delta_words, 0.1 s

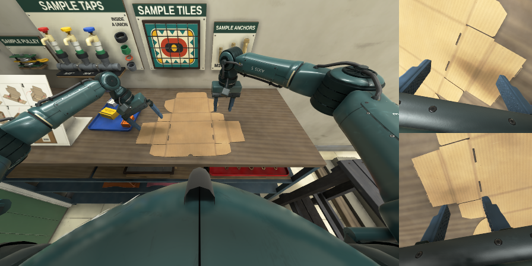R 104 388 472, 0 100 -1, -100 0 -2, 55. L -226 424 424, 41 91 0, -89 40 -22, 110. Base. Head 0 50. Camera 1314, 0 77 64, 100 0 0

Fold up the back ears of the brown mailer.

R right 0 tipaway 0 L right 34 up 5 away 12 cw 5 tipleft 6 B500500500
